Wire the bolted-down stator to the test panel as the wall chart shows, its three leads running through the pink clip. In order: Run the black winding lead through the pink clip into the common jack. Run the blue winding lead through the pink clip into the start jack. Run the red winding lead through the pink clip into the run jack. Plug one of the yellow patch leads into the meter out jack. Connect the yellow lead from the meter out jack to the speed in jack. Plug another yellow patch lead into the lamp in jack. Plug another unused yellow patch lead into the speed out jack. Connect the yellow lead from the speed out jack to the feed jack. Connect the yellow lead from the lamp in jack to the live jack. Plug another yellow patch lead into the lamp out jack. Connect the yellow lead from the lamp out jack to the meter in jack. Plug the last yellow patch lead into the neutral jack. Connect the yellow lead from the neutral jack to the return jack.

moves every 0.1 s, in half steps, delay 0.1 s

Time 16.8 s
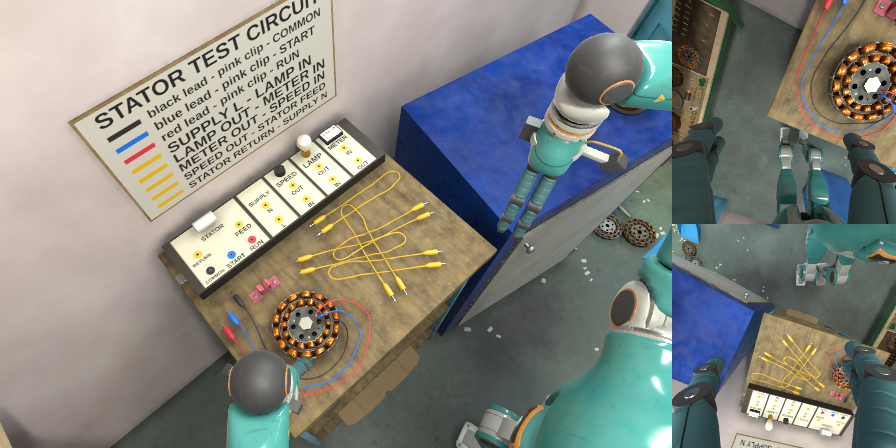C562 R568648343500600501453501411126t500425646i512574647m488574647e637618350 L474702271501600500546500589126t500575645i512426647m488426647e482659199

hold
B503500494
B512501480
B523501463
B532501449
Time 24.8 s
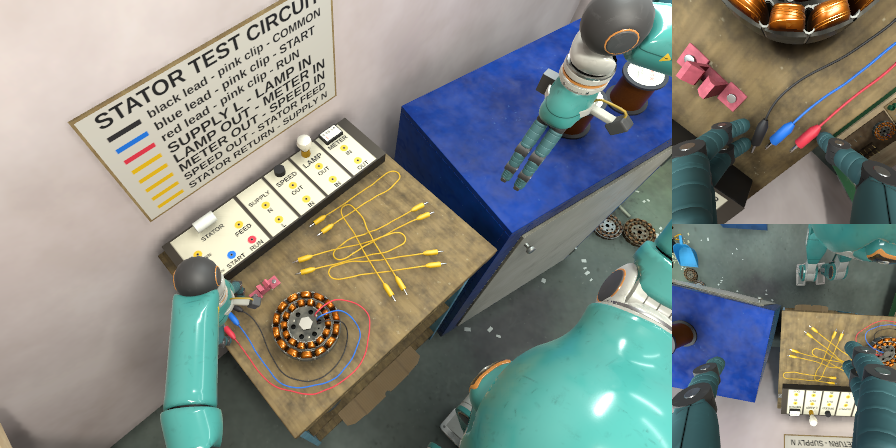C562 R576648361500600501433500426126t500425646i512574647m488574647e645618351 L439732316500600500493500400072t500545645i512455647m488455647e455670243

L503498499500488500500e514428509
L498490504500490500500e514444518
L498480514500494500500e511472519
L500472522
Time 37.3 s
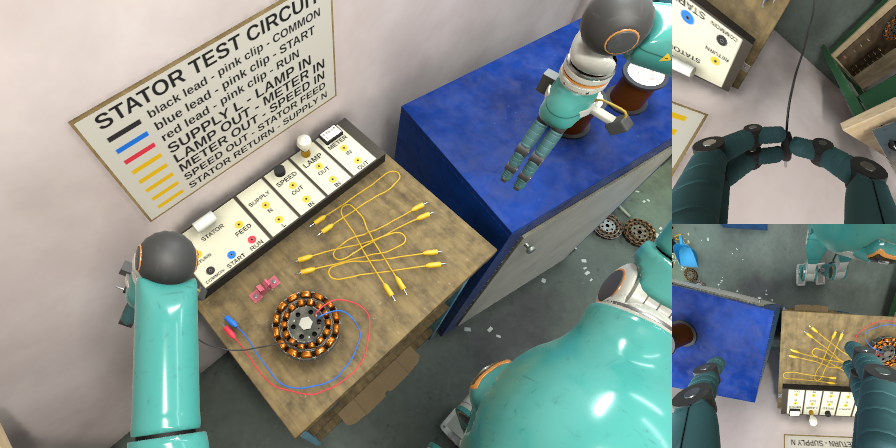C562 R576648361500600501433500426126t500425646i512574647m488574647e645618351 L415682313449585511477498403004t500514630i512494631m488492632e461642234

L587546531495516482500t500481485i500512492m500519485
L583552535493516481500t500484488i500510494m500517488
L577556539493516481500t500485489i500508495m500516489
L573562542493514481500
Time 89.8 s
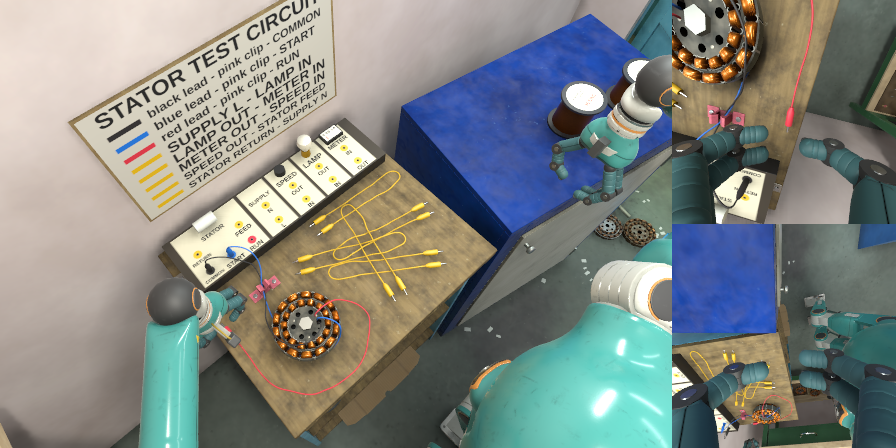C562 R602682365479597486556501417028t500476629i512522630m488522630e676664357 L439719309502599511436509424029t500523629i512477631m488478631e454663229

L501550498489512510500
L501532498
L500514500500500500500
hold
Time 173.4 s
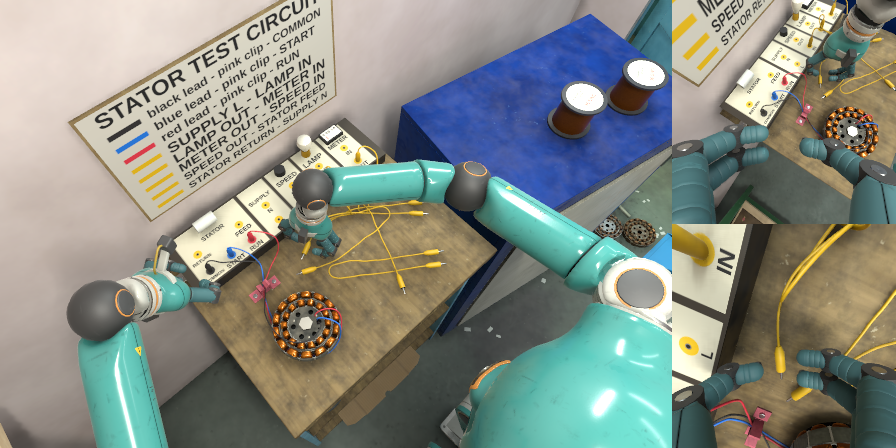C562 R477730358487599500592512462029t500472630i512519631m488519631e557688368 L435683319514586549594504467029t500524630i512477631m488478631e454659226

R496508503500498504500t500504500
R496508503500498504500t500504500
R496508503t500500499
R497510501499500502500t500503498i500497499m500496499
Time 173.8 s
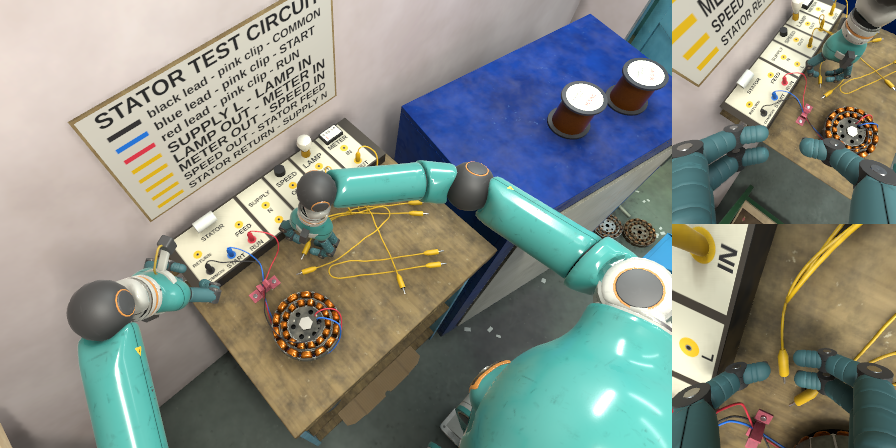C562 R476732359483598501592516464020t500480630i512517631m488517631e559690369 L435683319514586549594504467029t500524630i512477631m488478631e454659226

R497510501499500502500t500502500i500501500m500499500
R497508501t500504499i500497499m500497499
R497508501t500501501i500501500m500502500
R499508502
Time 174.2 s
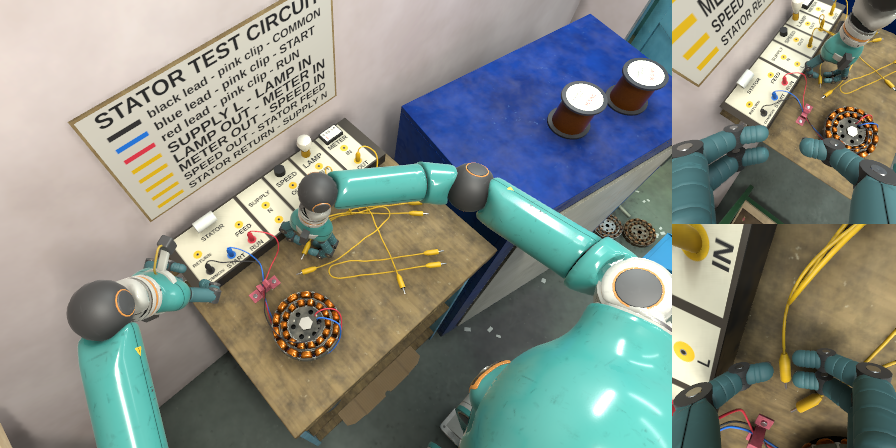C562 R475733359482598500592517464017t500482629i512516630m488515630e559691369 L435683319514586549594504467029t500524630i512477631m488478631e454659226

R499504502
hold
hold
Rt500504500i500496500m500496500
Rt500505500
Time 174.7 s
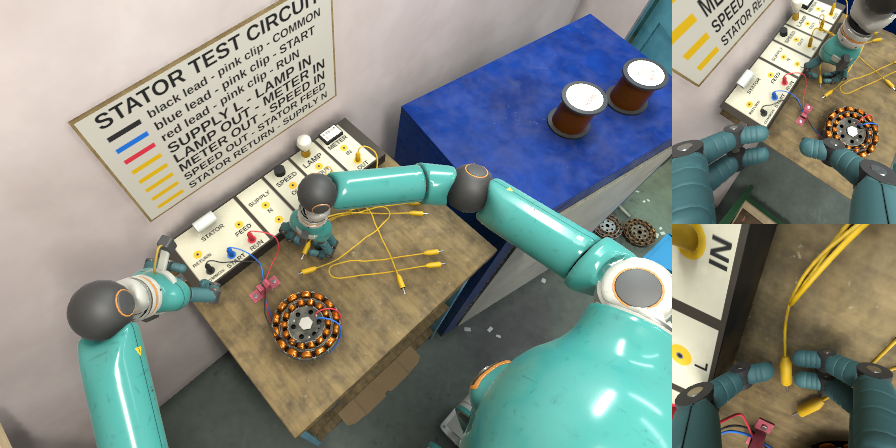C562 R475734359482598500592517464017t500482629i512516630m488517630e559691369 L435683319514586549594504467029t500524630i512477631m488478631e454659226

Rt500505500i500496500m500495500
Rt500504500i500495500m500495500
Rt500503500m500495500
Rt500503500i500496500m500495500
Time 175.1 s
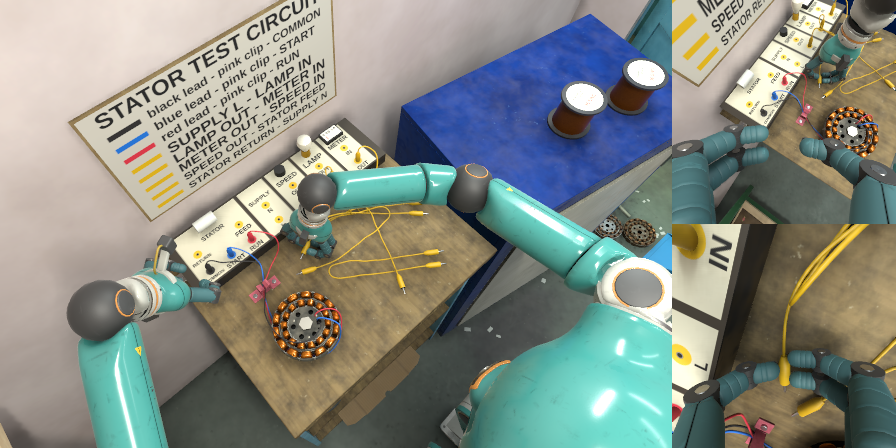C562 R475734359482598500592517464007t500487630i512511630m488512630e559691369 L435683319514586549594504467029t500524630i512477631m488478631e454659226

Rt500499500i500500501m500499500
Rt500506495i500495497m500495497
R500502500t500513490i500489493m500489493
Rt500518486i500485490m500485490
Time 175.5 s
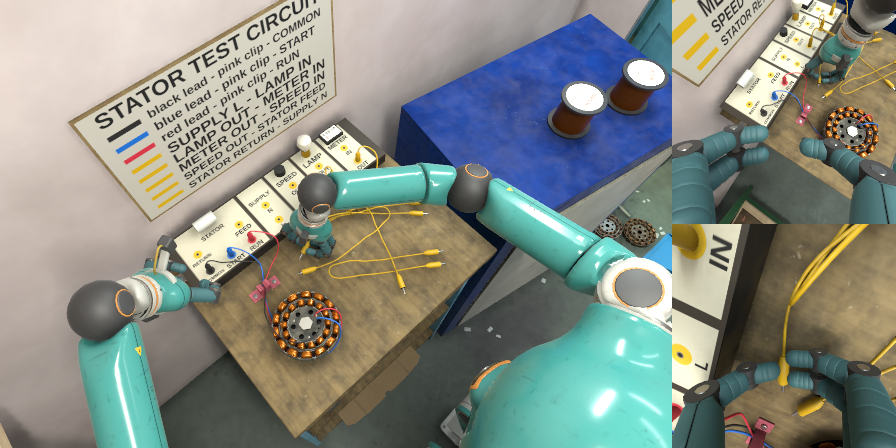C562 R475734359482598500592517464005t500488629i512510631m488510631e559691369 L435683319514586549594504467029t500524630i512477631m488478631e454659226

Rt500517487
R500494500t500518488i500484490m500484490
R500488500
R500474500
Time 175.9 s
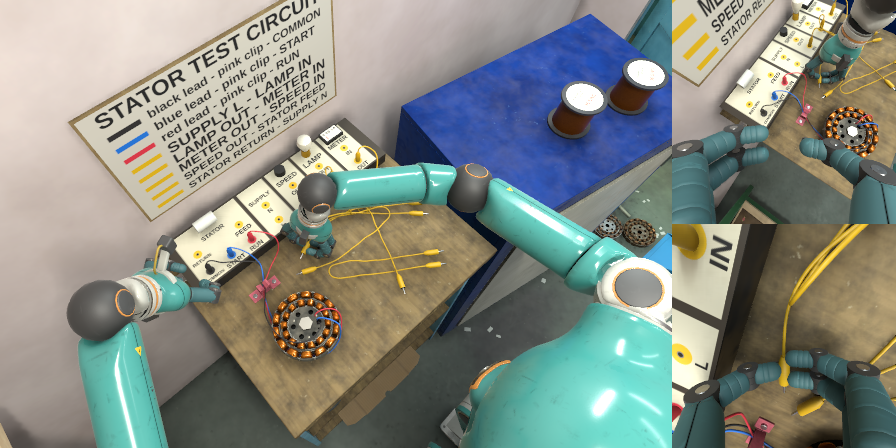C562 R475734359482598500592517464004t500489629i512509631m488510631e559691369 L435683319514586549594504467029t500524630i512477631m488478631e454659226

R500466500m500483489
R500466500
R500474500
R500484500
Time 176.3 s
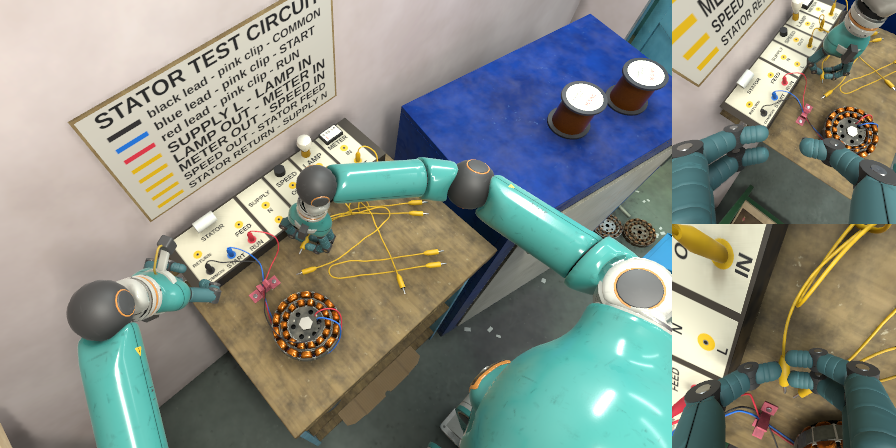C562 R475727359482598500592517464004t500489629i512509631m488510631e558688369 L435682319514586549594504467029t500524630i512477631m488478631e454659226

hold
hold
R502490501506496505500
R503478504513490511500
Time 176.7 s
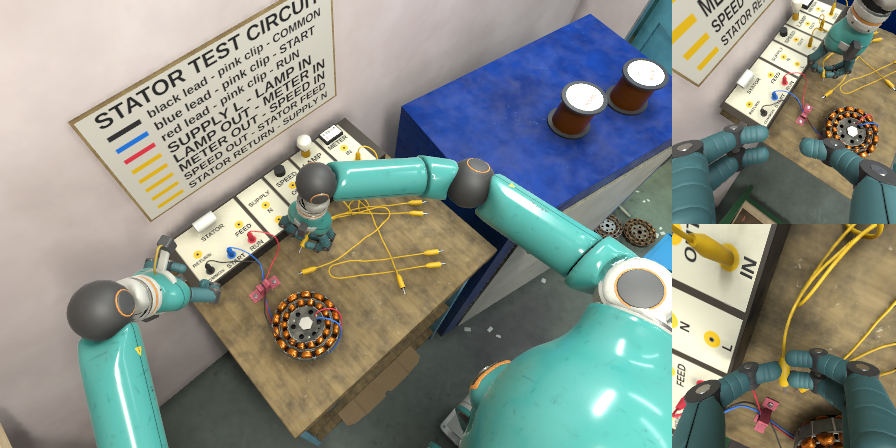C562 R475726359481598501592518464004t500489629i512509631m488510631e558687369 L435683319514586549594504467029t500524630i512477631m488478631e454659226

R507462508521484517500
R511448514529480523500e538476532
R513442524536480526500
R512442535542482529500
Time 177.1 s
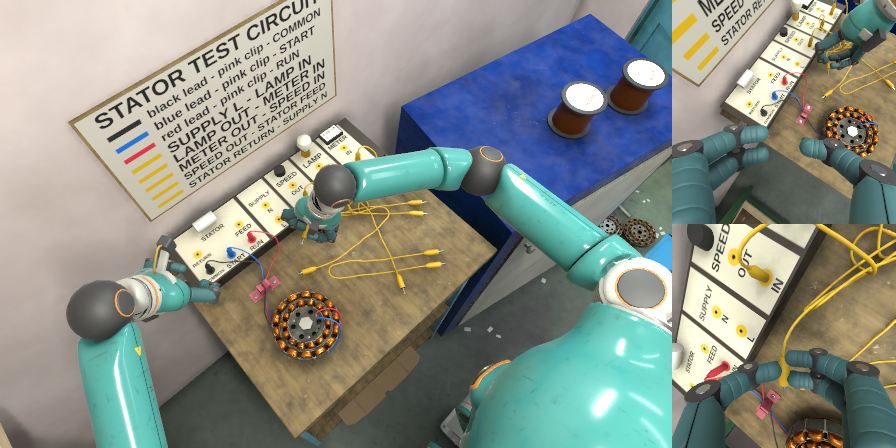C562 R477714363464591519590539484004t500489629i512509631m488510631e566682376 L435682319514586549594504467029t500524630i512477631m488478631e455658226

R512452548545490526500
R508460562546498524500
R503474572546504524500
R500488580550510521500
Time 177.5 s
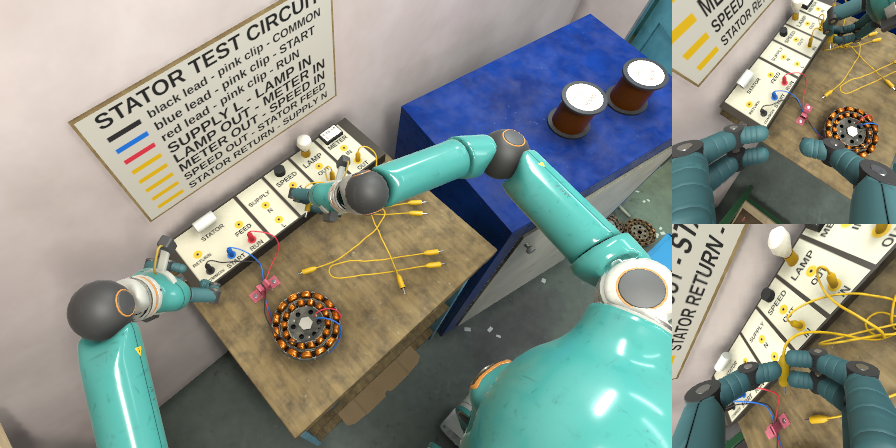C562 R478705374448574542583556502003t500489629i512509631m488510631e573680381 L435683319514586549594504467029t500524630i512477631m488478631e454659226

R494496582552512516500
R488500576553510510500
R483504563552508503500
R479506548552504494500
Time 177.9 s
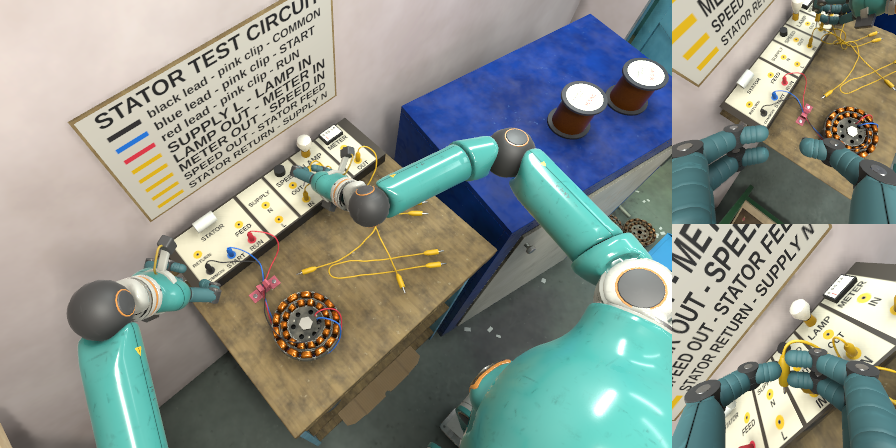C562 R476704393447544573578559521003t500489629i512509631m488510631e575681382 L435683319514586549594504467029t500524630i512477631m488478631e454659226

R476506533552502485500t500519486i500484490
R473506518550500479500
R471508504548498474500
R473508496547498471500
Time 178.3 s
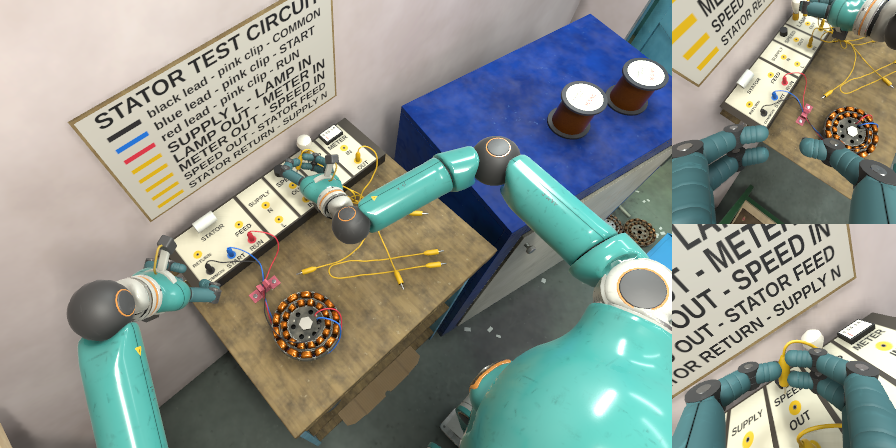C562 R471705398451524584584539538003t500489629i512509631m488510631e569682378 L435683319514586549594504467029t500524630i512477631m488478631e454659226

R475510492543498470500
R477514489539500470500
R485520490529500476500
R490526493519500484500
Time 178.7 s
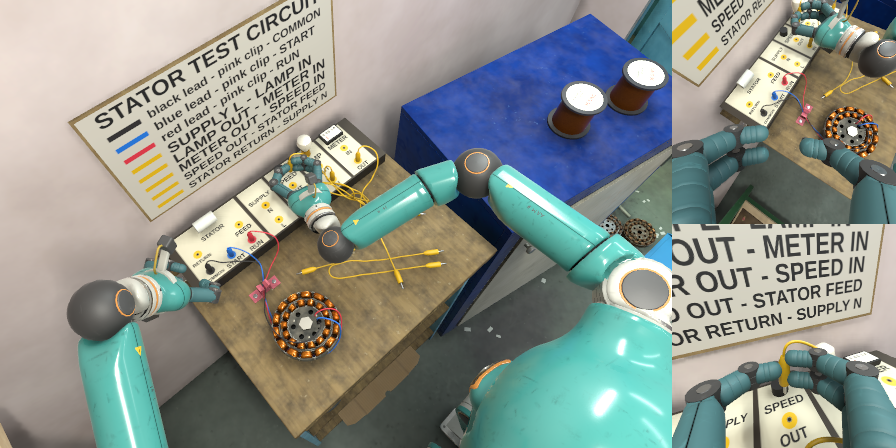C562 R466708396454506589589504545003t500489629i512509631m488510631e559683371 L435683319514586549594504467029t500524630i512477631m488478631e454659226

R496524498508500493500
R498520499
R500512500
hold
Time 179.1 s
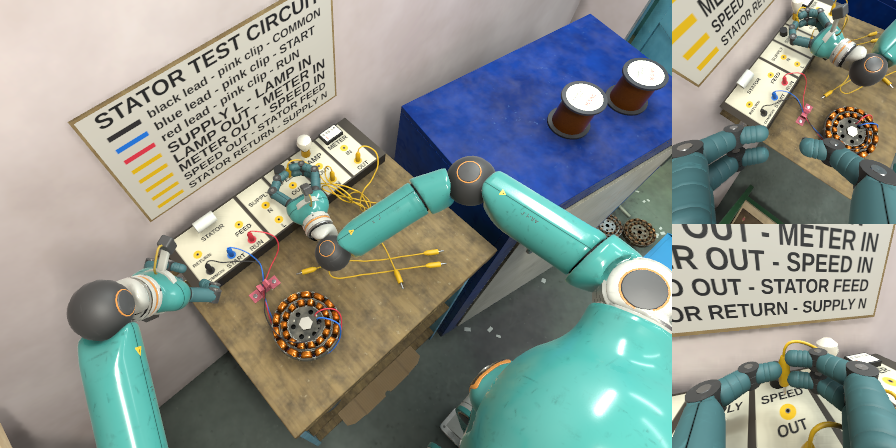C562 R465712396455504589589499545003t500489629i512509631m488510631e558685369 L435683319514586549594504467029t500524630i512477631m488478631e454659226

hold
hold
R502508501499500497500
R502514501
R502520501499500497500
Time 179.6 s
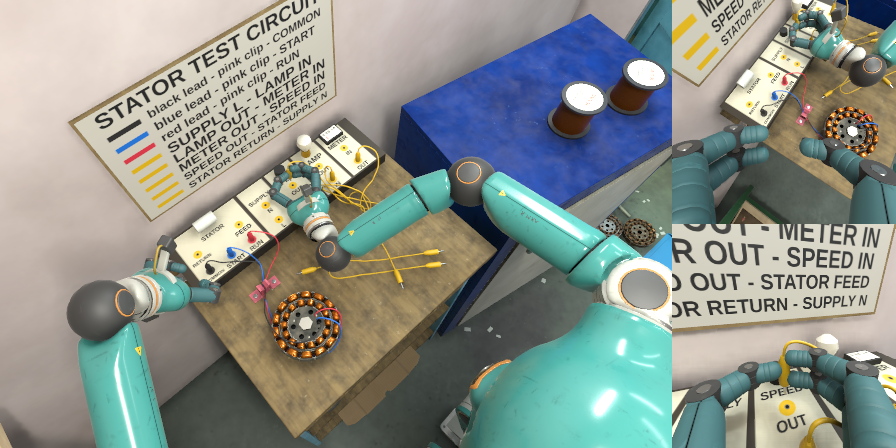C562 R465713396455505589589499545003t500489629i512509631m488510631e558685369 L435683319514586549594504467029t500524630i512477631m488478631e454659226

R502522501
R502520501
R500518500
R501514498
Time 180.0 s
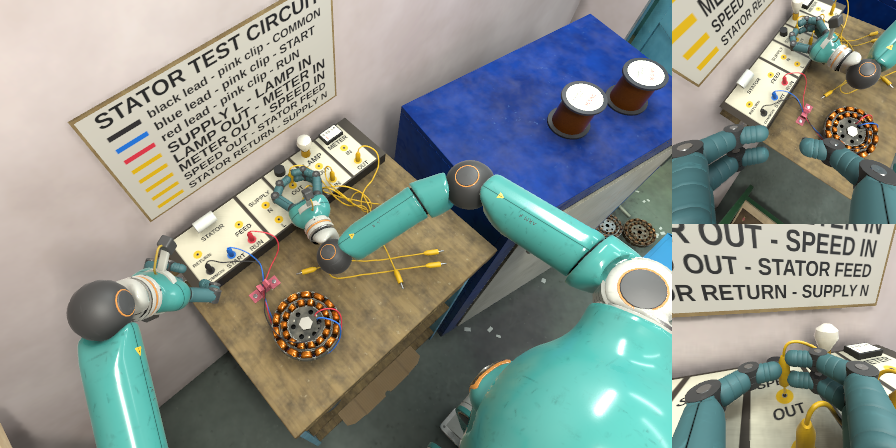C562 R466717396455505589589498545003t500489629i512509631m488510631e558687369 L435683319514586549594504467029t500524630i512477631m488478631e454659226

R501512498
hold
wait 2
R503510499
R503514499
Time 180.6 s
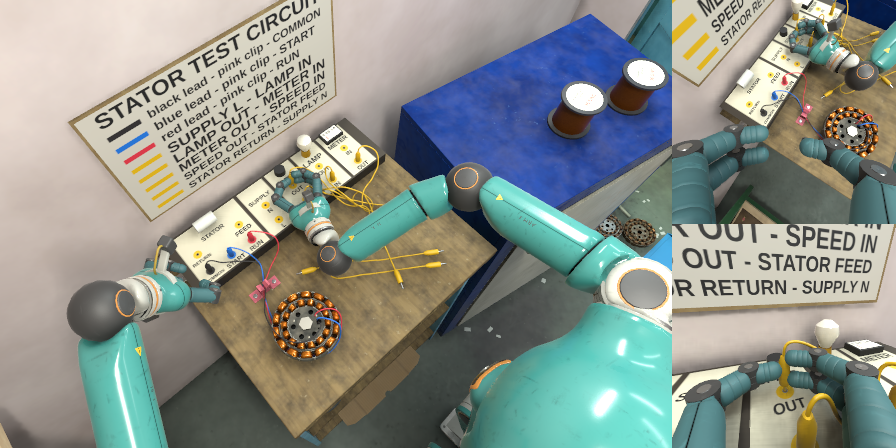C562 R466718396455505589589498545003t500489629i512509631m488510631e557688368 L435683319514586549594504467029t500524630i512477631m488478631e454659226

R503522499
R503524499
R503530499
R503534499
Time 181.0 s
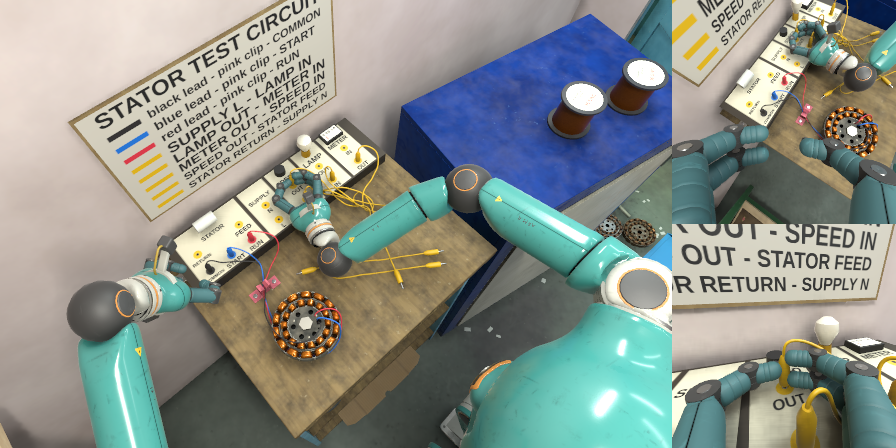C562 R466720396455504589589499545003t500489630i512509631m488510631e557690368 L435682319514586549594504467029t500524630i512477631m488478631e454659226

R503534499
R503534499
hold
R503528499
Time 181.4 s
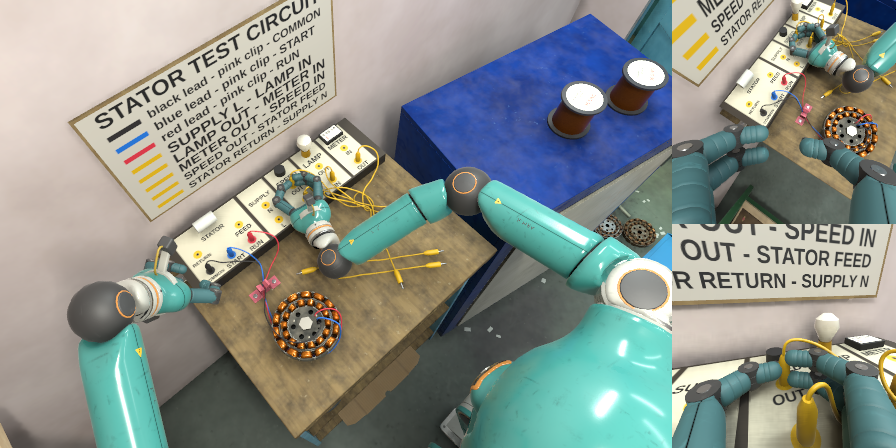C562 R466721395455504589589499545003t500489630i512509631m488510631e557691367 L435682319514586549594504467029t500524630i512477631m488478631e454659226

R503516499i500483488m500482489
R503504499
R503500499
R502498501
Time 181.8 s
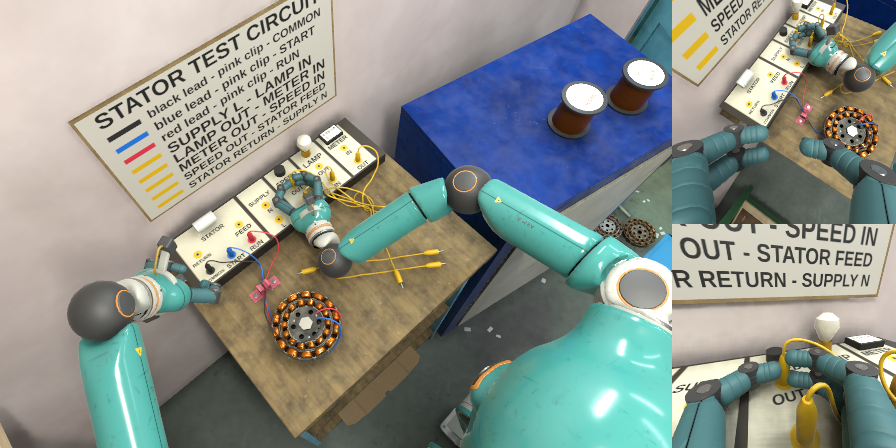C562 R466721395455505589589498545003t500489630i512509631m488510631e557690368 L435683319514586549594503467029t500524630i512477631m488478631e454659226

R502500501
hold
R502502501
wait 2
Rt500517487i500486490m500485490
R502504501t500506495i500496495m500496495
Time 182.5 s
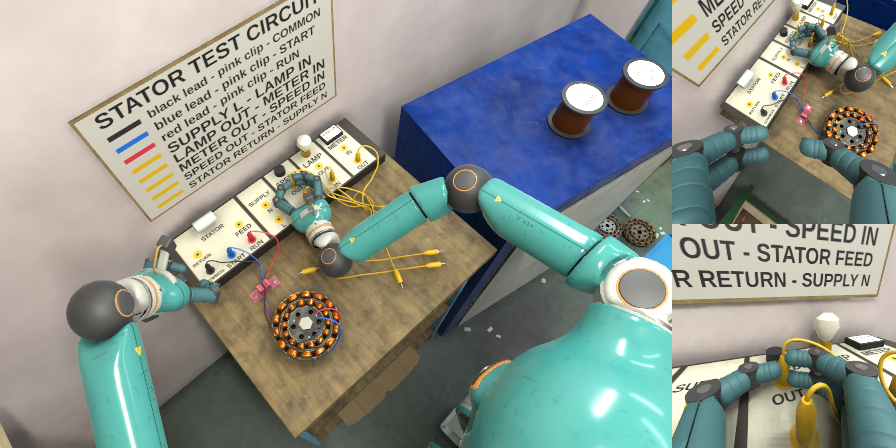C562 R466721395455505589589498546003t500489630i512509631m488510631e558690368 L435682319514586549594504467029t500524630i512477631m488478631e454659226

Rt500493500i500509499m500508499
Rt500487501i500514499m500513499
R500502500t500485502i500515500m500514500
R500496500t500491501i500509501m500512501
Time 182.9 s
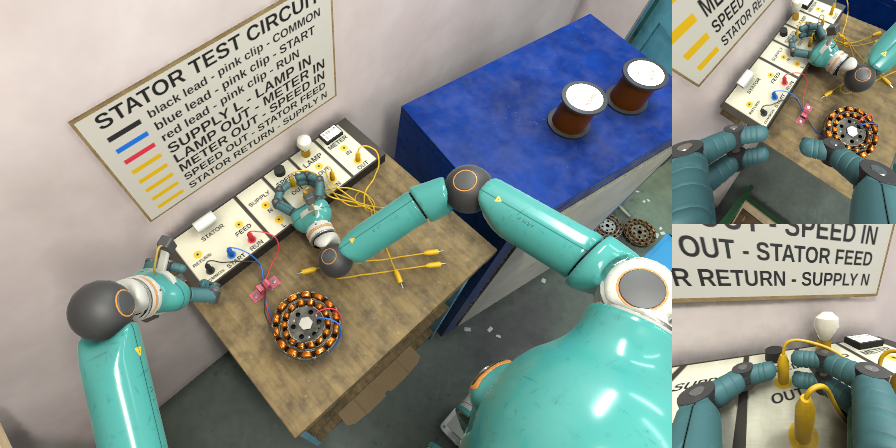C562 R466721395455506589589498545019t500481630i512517630m488517630e558690368 L435682319514586549594504467029t500524630i512477631m488478631e454659226

R503488495t500497500i500503501m500508501
R507480490t500501499
R509470480
R513462473m500497500
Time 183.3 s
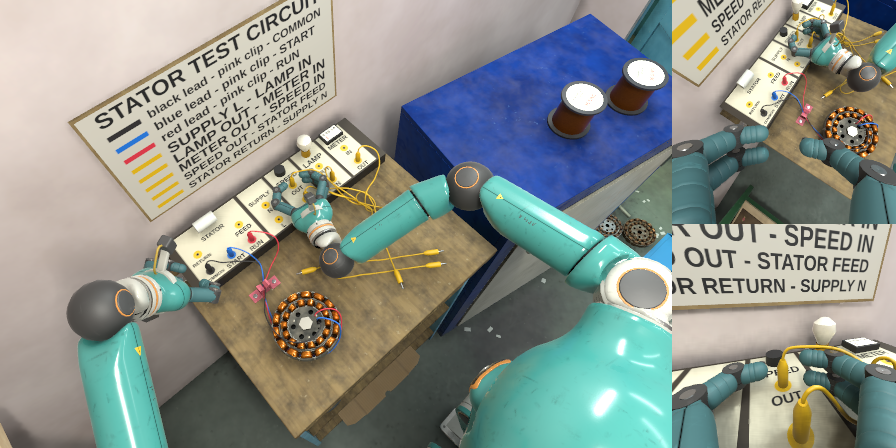C562 R467717393455506589589498546031t500476630i512522631m488527631e558688369 L435683319514586549594504467029t500524630i512477631m488478631e454659226

R516454466496504500500m500496500e495456502
R519452460488508501500e487436494
R515458460479512503500e479432483
R511468463466518506500m500499500e477440478
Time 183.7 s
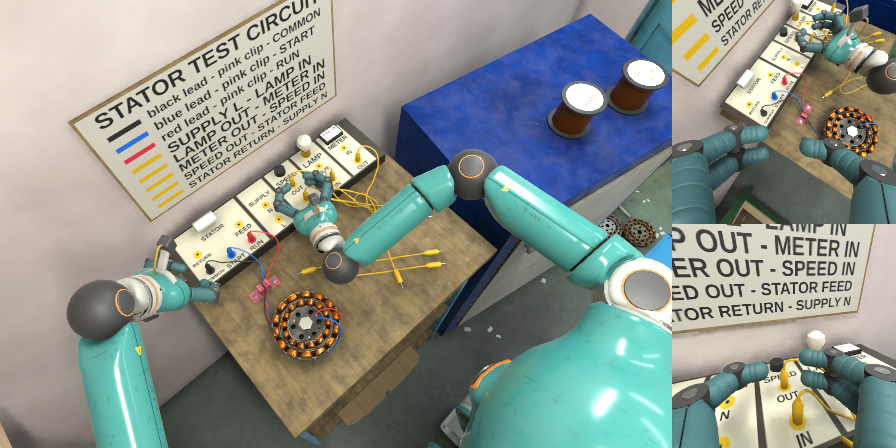C562 R471708386458511590590502543029t500476630i512522631m488523631e557679369 L435682319514586549594504467029t500524630i512477631m488478631e454659226

R506478465455524505500e477444474
R504482464450526507500e480444473
R503486457449524509500e484458477
R504490451449524509500e488466479
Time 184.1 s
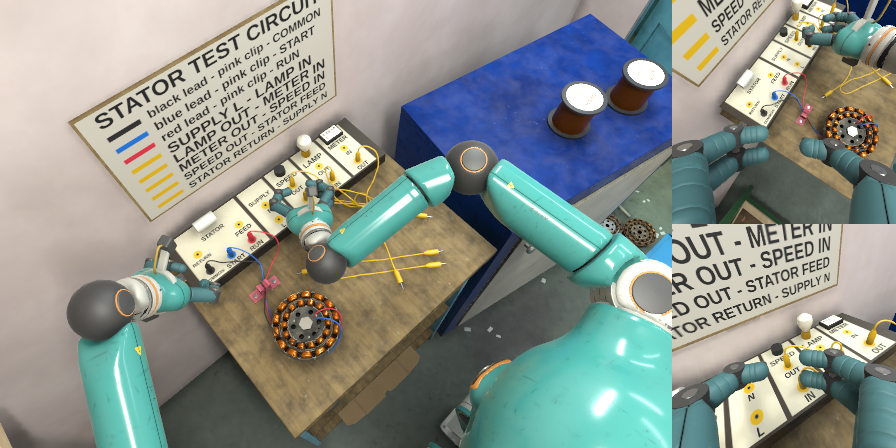C562 R472704378471539588596518523029t500477630i512522631m488523631e553666364 L435683319514586549594504467029t500524630i512477631m488478631e454659226

R504492449447524508500e489474481
R505492447449524509500
R507498448450526507500
R506498450450526507500
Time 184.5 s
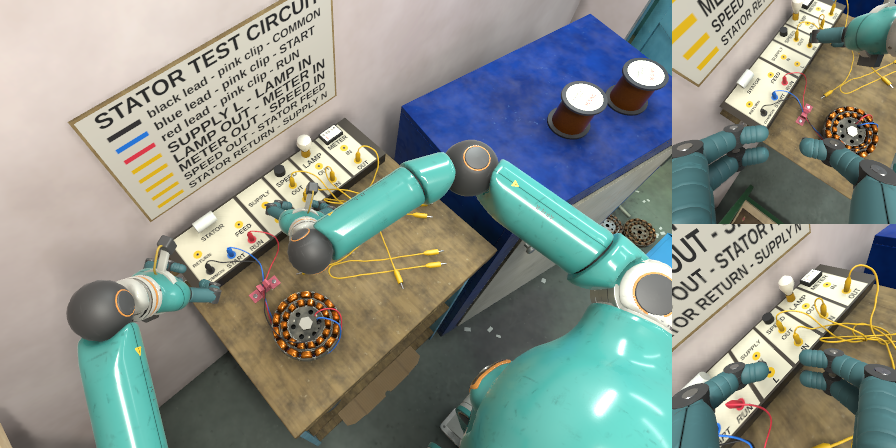C562 R474703366482568571596529497029t500477630i512522631m488523631e551661360 L435683319514586549594504467029t500524630i512477631m488478631e454659226

R505500452450526507500e496490494
R505500453451528505500e500490496
R505502456452530504500e497502496
R505508458452532504500
